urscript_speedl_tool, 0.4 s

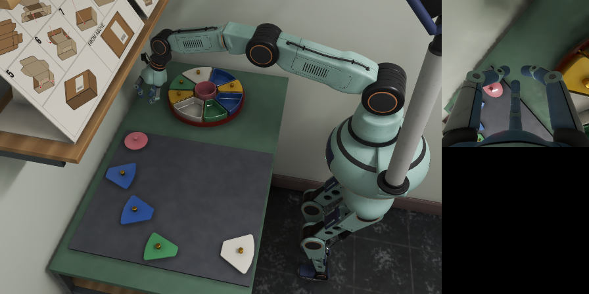R -276 1077 1152, -35 94 -3, 93 35 6, 22, tips 0 -19 147, 16 10 147, -16 10 146. Base. Camera 1177, 0 77 64, 100 0 0

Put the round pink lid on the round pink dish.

speedl(in_tool([0.000, 0.000, 0.000, 0.00, 0.00, 0.00]), a=5)
rq_move(215)
set_thumb([0.000, 0.000, 0.000])
set_index([0.000, 0.000, 0.000])
set_middle([0.000, 0.000, 0.000])
set_base([0.001, 0.147, -0.004])
